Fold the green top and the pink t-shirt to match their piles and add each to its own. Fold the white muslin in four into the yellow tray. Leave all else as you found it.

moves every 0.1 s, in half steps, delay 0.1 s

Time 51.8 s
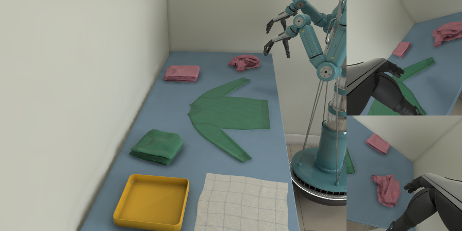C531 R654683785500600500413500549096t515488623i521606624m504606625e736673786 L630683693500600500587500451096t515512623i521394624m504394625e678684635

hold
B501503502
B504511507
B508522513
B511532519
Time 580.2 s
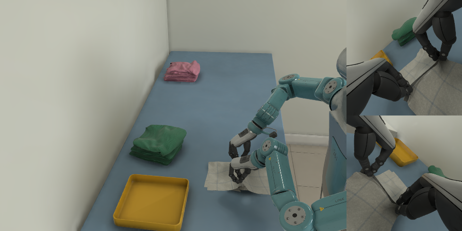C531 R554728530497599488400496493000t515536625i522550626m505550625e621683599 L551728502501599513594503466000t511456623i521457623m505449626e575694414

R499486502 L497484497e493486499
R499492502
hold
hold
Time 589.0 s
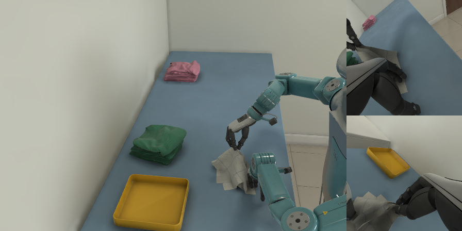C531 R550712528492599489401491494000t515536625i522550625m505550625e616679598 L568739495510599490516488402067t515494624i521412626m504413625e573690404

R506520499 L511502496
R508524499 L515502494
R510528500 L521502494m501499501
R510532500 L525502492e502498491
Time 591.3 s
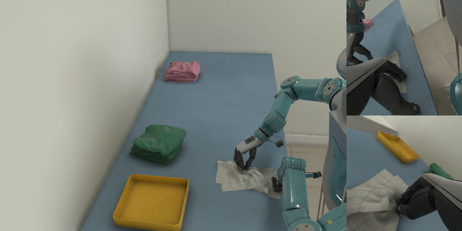C531 R560737528493599489400492495000t515536625i522550625m504551625e624686598 L590739488510599490516488402067t515494624i521412626m504412625e576694397

Rt501497499i499511500m499513500
Rt500489500i500517500m500513500
Rt500486500i499518499m500515500
Rt500490501i500511500m500508501 Lm500499500
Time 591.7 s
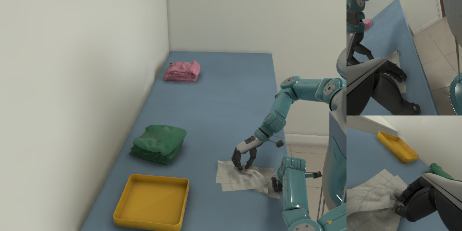C531 R560737528493599489400492495025t515527624i521567625m504566625e624686598 L590739488510599490516488402067t515494624i521412626m504412625e576694397

Rt500497500i500503500m500504500
hold
Rm500499500
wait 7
R500492500500498500500t500494500i500506500m500506500 L499498502t500495500i500505500m500505500
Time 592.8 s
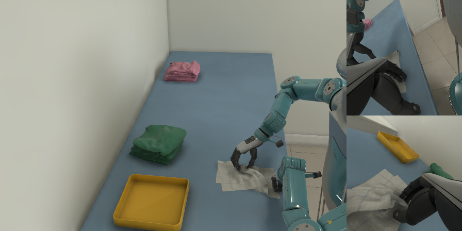C531 R560737528493599489400492495027t515526624i521568625m504567625e624686598 L590739488510599490516488402067t515494624i521412626m504412625e576694397

R500482500500496500500t500490500i500510500m500511500 L497494503500502500500i500510500m500510500
R499472502500494500500 L496488505502504501500t500495500m500505500
R497468500500494500500m500505500 L496484505503506503500t500495500i500504500m500505500
R496462499500492500500e494474508 L497482507505506504500t500496500i500502500m500503500
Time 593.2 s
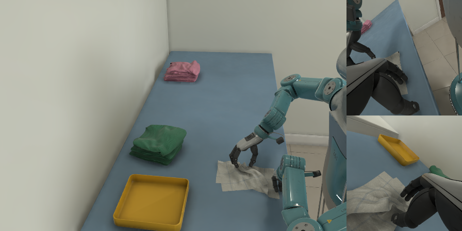C531 R559731528493599489401492490047t515516624i521578625m504578625e624683600 L589737489509599491513490401053t515488624i521421626m504420625e576693398

R496460499500490500500 L495484509505506504500t500496500
R494468498501482498500 L494486511505508504500t500498500i500503500m500501500
R491478495503476500500 L493488512506510505500t500492499i500506499m500502499
R486488492504472501500 L492490514506508505500t500499500i500501500m500501500
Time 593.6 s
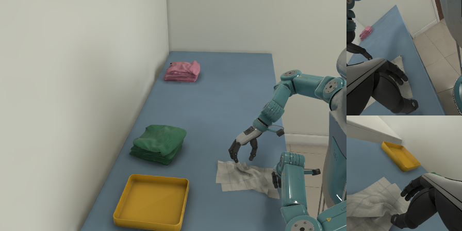C531 R558725527495599489403493477047t515516624i521578625m504578625e623678601 L588734491505600494507494400043t515483624i521426625m504423625e575691399

R483494486506470499500 L492494514505506504500i500498500
R480498484506468499500 L492496514504506501500
R478498482506468499500 L493498512504506501500t500501500m500499500
R478498480506468499500 L493498512503506503500
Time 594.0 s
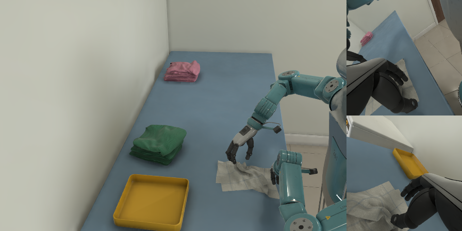C531 R554724524497600492410494457047t515516624i521578625m504578625e619679599 L586733494504600497504497400047t515484624i521423625m504423625e574691400

R479498478506470499500 L494496513503506503500
R478498477506470499500 L494496511503506503500
R476500478506468499500 L495498509505506504500
R478500480506468499500 L497500507505506504500
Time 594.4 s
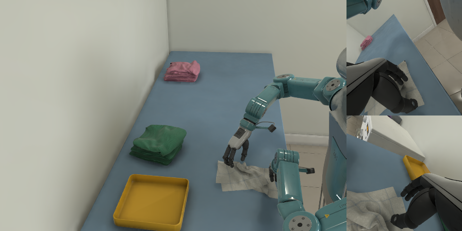C531 R550724520499600496422497438047t515516624i521578625m504578625e612682595 L585733496501600499499499400047t515484624i521422625m504422625e574690401

R481500479506470499500 L497500507504506501500
R482500481506470499500 L496500505504506501500
R483502483503468500500 L496500502504506501500
R486508486502468501500 L497502500503506500500
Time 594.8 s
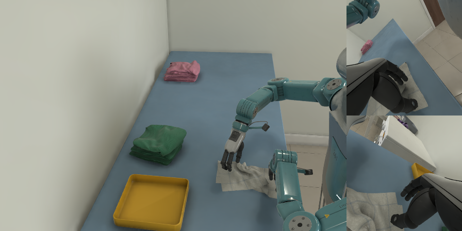C531 R545724516500600500440500420047t515516624i521578625m504578625e605683591 L584733497500600503494503400047t515484624i521422625m504422625e574690401

R486514486500470500500 L499504502503504500500
R487520487500470500500 L499506502503504500500
R488524486500470500500 L497508500503504500500
R490526487500472500500 L497508500503504500500
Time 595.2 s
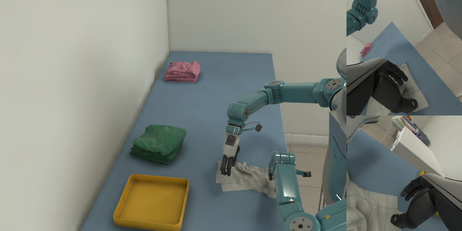C531 R543729513500600500459500409047t515516624i521578625m504578625e601685587 L584734498501600505491505400047t515484624i521422625m504422625e574691400

R490526490500474500500 L500508500502504501500
R492524491500478500500 L500508500
R493522492500482500500e487504487 L500506500503502500500
R497518495500484500500 L500506500501502498500
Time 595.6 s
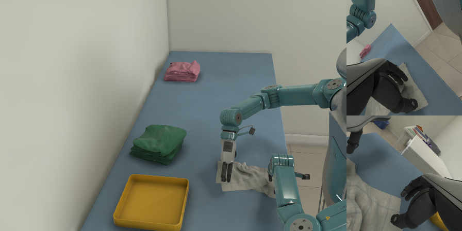C531 R541733511500600500472500404047t515516624i521578625m504578625e598687583 L584735498500600506489506401047t515484624i521422625m504422625e575692400

R497514495500486500500 L500504500501502498500
R497510497 L500502500500502500500
hold
L500500500
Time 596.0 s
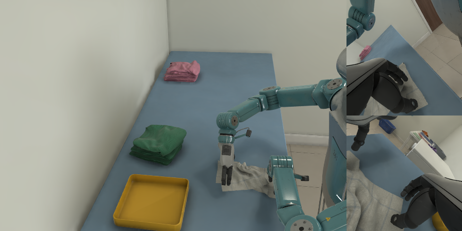C531 R541735511500600500478500403047t515516624i521578625m504578625e596688582 L584736498501600506488506401047t515484624i521422625m504422625e575692399

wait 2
R503506500 L502506501
R504514501 L500512503
R506520502 L502518504
R506522502 L502520504
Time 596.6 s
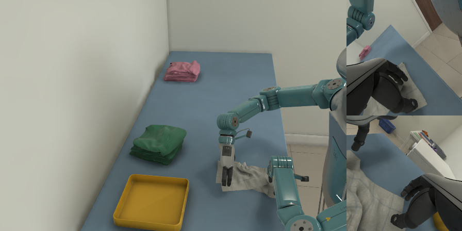C531 R541737511500600500478500403047t515516624i521578625m504578625e597689582 L584737498501600506488506401047t515484624i521422625m504422625e575693400

R507522501 L503518503
R506518499 L500514503e502500501
R503510500 L499508502
hold
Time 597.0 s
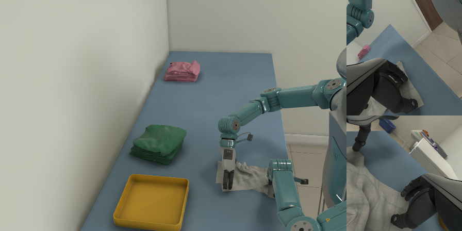C531 R543741511500600500478500403047t515516624i521578625m504577625e598690582 L584740499501600506488506401048t515485624i521422625m504422625e576693401

R500504500
Rm500501500
hold
Rt500505500i500495500m500495500 Lt500495500i500505500m500504500
Rm500495500
Li500505500m500504500
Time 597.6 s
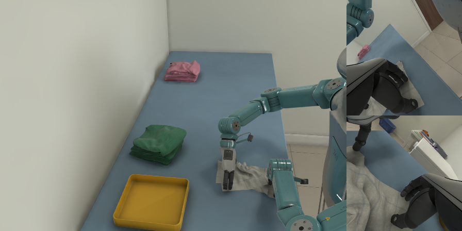C531 R543741511500600500478500403042t515518624i521574625m504574625e598690582 L584741499501600506488506401043t515483624i521426625m504425625e576693401

Rt500504500i500495500m500495500 Lt500496500i500505500m500504500
Rt500504500 Lt500496500i500505500m500504500
Rt500504500i500496500m500496500 Lt500496500i500505500m500504500
Rt500505500i500495500m500495500 Lt500496500i500505500m500504500
